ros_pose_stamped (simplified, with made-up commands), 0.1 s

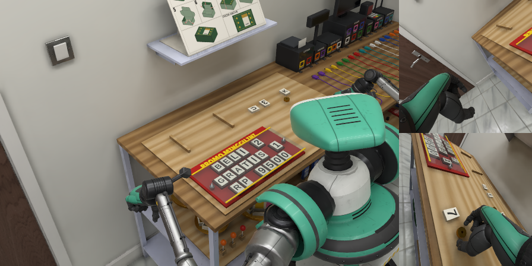R 399 -525 873, 1 1 -100, 74 67 1, 23, tips 15 20 124, 15 73 125, 7 43 75, -10 40 66, -21 39 59. L 416 417 981, -1 0 -100, -100 0 1, 25, tips 15 -19 125, 15 -74 125, 6 -44 75, -10 -40 66, -22 -39 60. Base. Camera -317 776 1898, 62 -48 -62, -64 -77 -5
right_pose: {position: {x: 0.3994, y: -0.5247, z: 0.8731}, orientation: {x: 0.405, y: 0.914, z: 0.007, w: 0.002}}
right_gripper: {position: 0.0234}
right_thumb: {thumb_x: 0.0153, thumb_y: 0.0200, thumb_z: 0.1242}
right_index: {index_x: 0.0154, index_y: 0.0734, index_z: 0.1253}
right_middle: {middle_x: 0.0065, middle_y: 0.0435, middle_z: 0.0745}
right_ring: {ring_x: -0.0096, ring_y: 0.0403, ring_z: 0.0659}
right_little: {little_x: -0.0214, little_y: 0.0390, little_z: 0.0595}
left_pose: {position: {x: 0.4158, y: 0.4168, z: 0.9813}, orientation: {x: 0.706, y: -0.709, z: -0.003, w: 0.003}}
left_gripper: {position: 0.0253}
left_thumb: {thumb_x: 0.0150, thumb_y: -0.0187, thumb_z: 0.1245}
left_index: {index_x: 0.0152, index_y: -0.0743, index_z: 0.1252}
left_middle: {middle_x: 0.0062, middle_y: -0.0435, middle_z: 0.0745}
left_ring: {ring_x: -0.0102, ring_y: -0.0404, ring_z: 0.0661}
left_little: {little_x: -0.0216, little_y: -0.0390, little_z: 0.0595}
base: {forward: 0.0000, left: 0.0000, turn_left: 0.000}

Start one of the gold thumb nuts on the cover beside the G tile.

right_pose: {position: {x: 0.3995, y: -0.5247, z: 0.8651}, orientation: {x: 0.401, y: 0.916, z: 0.007, w: 0.002}}
right_gripper: {position: 0.0195}
right_thumb: {thumb_x: 0.0153, thumb_y: 0.0250, thumb_z: 0.1242}
right_index: {index_x: 0.0154, index_y: 0.0684, index_z: 0.1253}
right_middle: {middle_x: 0.0065, middle_y: 0.0435, middle_z: 0.0747}
right_ring: {ring_x: -0.0097, ring_y: 0.0399, ring_z: 0.0654}
right_little: {little_x: -0.0208, little_y: 0.0390, little_z: 0.0601}
left_pose: {position: {x: 0.4157, y: 0.4169, z: 0.9819}, orientation: {x: 0.706, y: -0.709, z: -0.002, w: 0.003}}
left_gripper: {position: 0.0252}
left_thumb: {thumb_x: 0.0153, thumb_y: -0.0184, thumb_z: 0.1240}
left_index: {index_x: 0.0150, index_y: -0.0745, index_z: 0.1252}
left_middle: {middle_x: 0.0061, middle_y: -0.0435, middle_z: 0.0746}
left_ring: {ring_x: -0.0105, ring_y: -0.0405, ring_z: 0.0657}
left_little: {little_x: -0.0213, little_y: -0.0389, little_z: 0.0594}
